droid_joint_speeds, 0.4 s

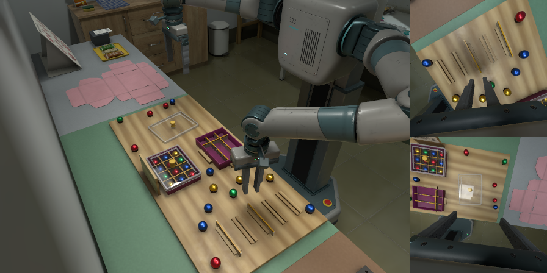R joints 97 57 -81 121 -79 100 -115, 500 -295 266, 0 0 -100, 0 -100 0, 128. L joints 99 48 -115 112 -91 70 -45, 554 265 88, 0 0 -100, 95 -32 0, 26. Torso joints 691. Base. Camera 965 698 791, -39 -66 -64, -85 53 -3

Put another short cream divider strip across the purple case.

[0.00, 0.00, 0.00, 0.00, 0.00, 0.00, 0.00, 0.00, -0.04, 0.17, -0.07, -0.20, 0.00, -0.06, 0.22, 0.80, 0.002, 0.000, 0.000, 0.000]
